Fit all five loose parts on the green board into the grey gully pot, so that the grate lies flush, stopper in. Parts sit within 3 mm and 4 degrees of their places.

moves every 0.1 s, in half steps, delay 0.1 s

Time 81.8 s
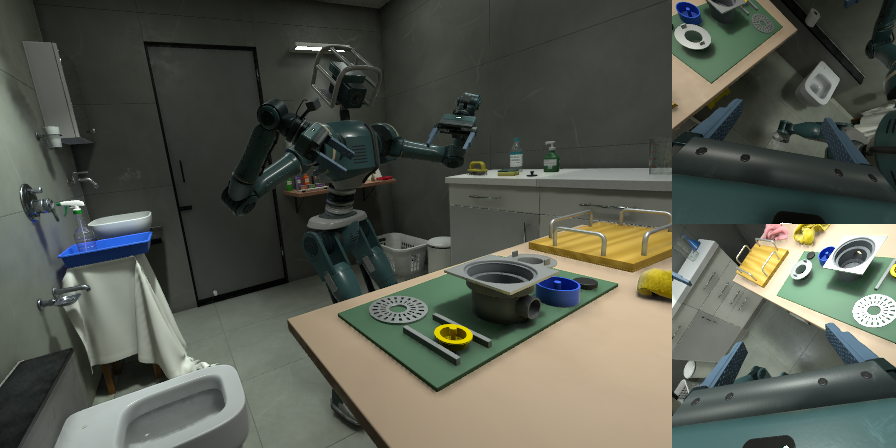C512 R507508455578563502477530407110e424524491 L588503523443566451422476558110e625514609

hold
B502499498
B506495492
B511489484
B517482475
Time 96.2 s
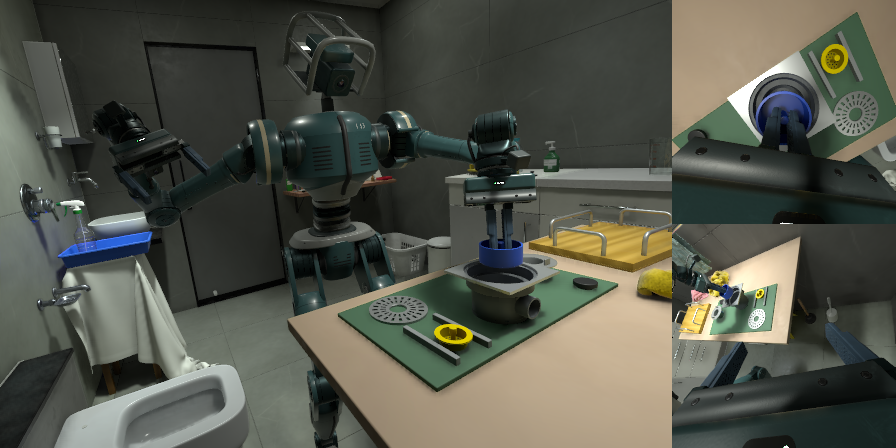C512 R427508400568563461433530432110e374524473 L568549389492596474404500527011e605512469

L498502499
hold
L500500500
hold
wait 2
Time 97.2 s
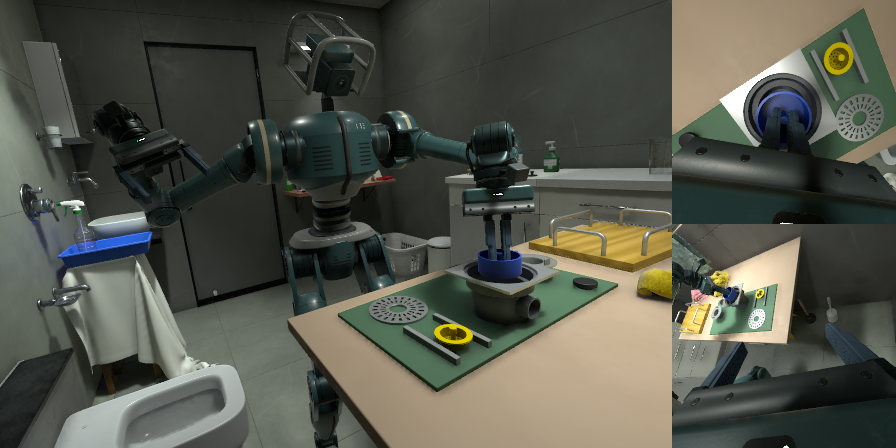C512 R427508400568563461433530432110e374524473 L567555388493596473404500527011e604514469

L499568502
L499560502
L500544500
L500532500
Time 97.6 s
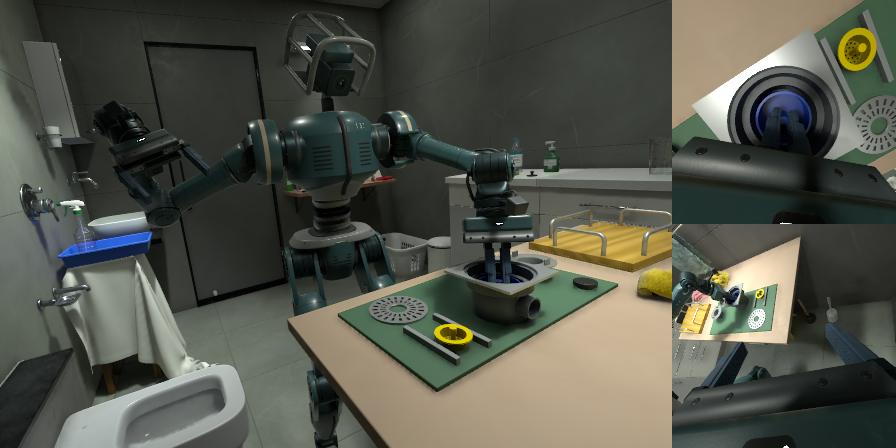C512 R427508400568563461433530432110e374524473 L567568389493596474404500527011e603520471

L500518500
L502510501500500500512
hold
hold
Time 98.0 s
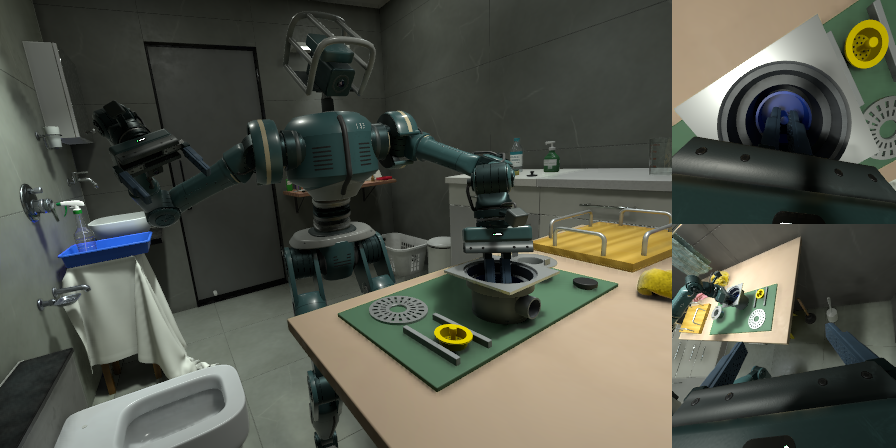C512 R427508400568563461433530432110e374524473 L567572389493596474404500527016e603522471

hold
hold
hold
L500486500
L498468499
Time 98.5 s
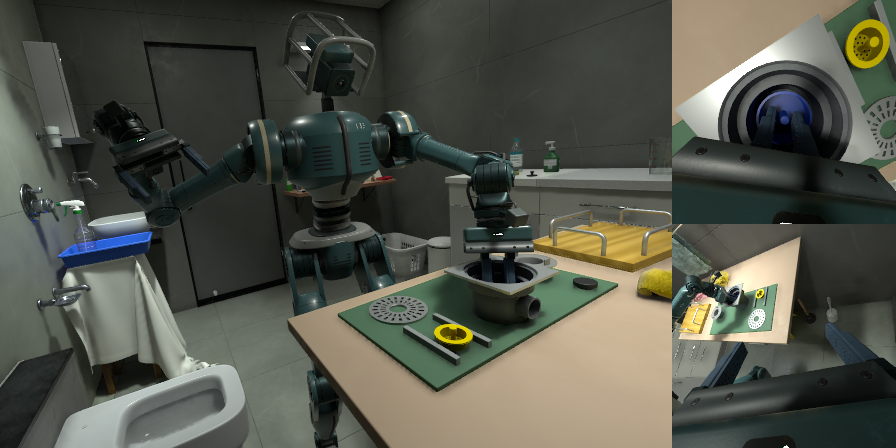C512 R427508400568563461433530432110e374524473 L567571389493596474404500527023e603522471

L498442499
L500426500
L507430507499506502500
L515448517498514503540
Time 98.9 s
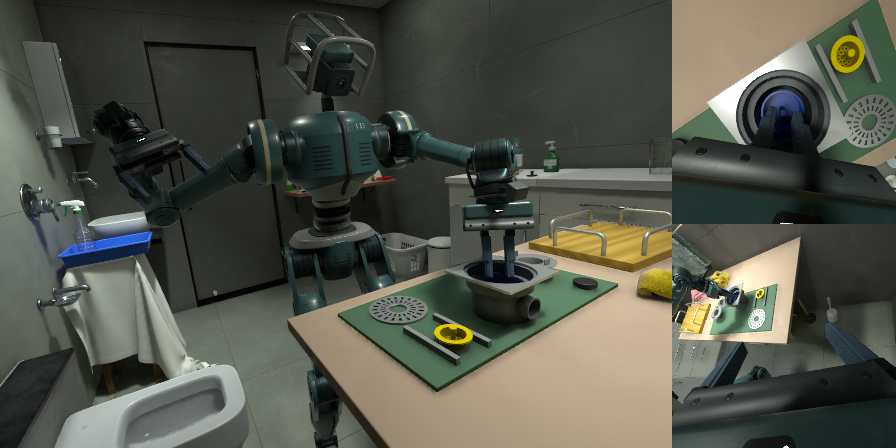C512 R427508400568563461433530432110e374524473 L567559389493596473404500527023e604517470

L530470531496522502540
L542486545495528504540
L549498553496532507540
L550502555496534507540
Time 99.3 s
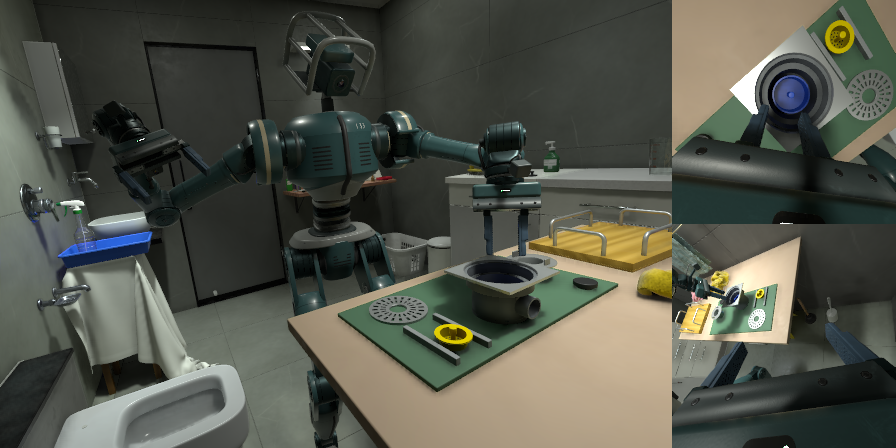C512 R427508400568563461433530432110e374524473 L574553396486595472410499543047e611515477

L550504555494534506540
L550504555494534506533
L550504555494536506500
L550504555495536504500
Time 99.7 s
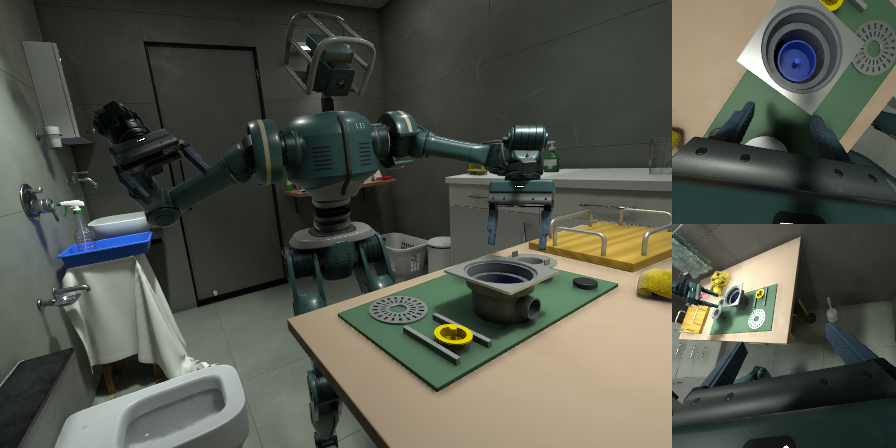C512 R427508400568563461433530432110e374524473 L585554408475593473423498564083e620515492

L550504555495534504500
L550504555497532505500
L548508551496530507500
L542512545494530506500
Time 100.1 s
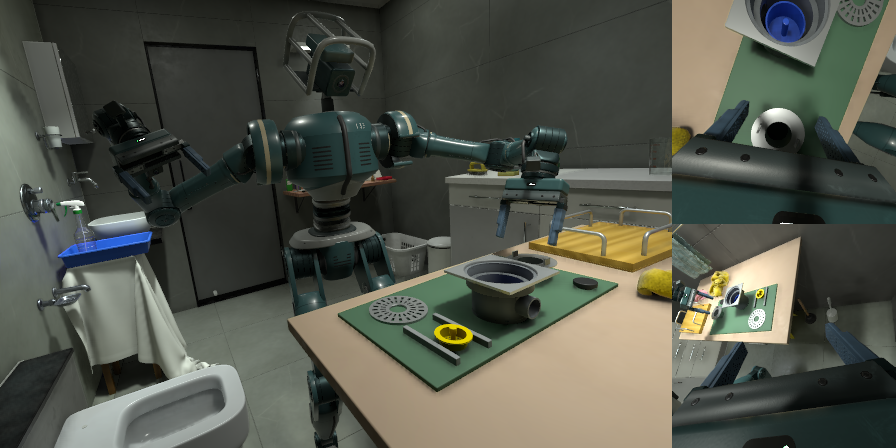C512 R427508400568563461433530432110e374524473 L596554419466591476441499581093e625514505

L529516533495528504500
L515516517498522503500
L506512506499512502500
hold
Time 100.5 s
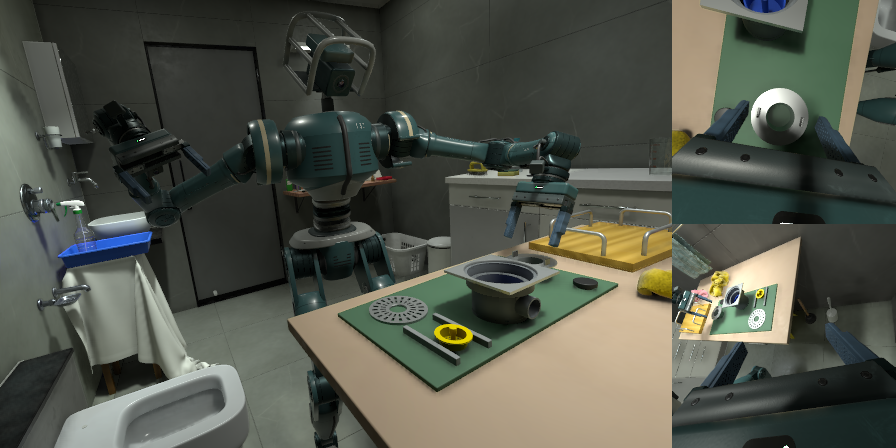C512 R427508400568563461433530432110e374524473 L601558425459589480456500590093e626513511

hold
hold
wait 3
L500510500
L502520501500498500500
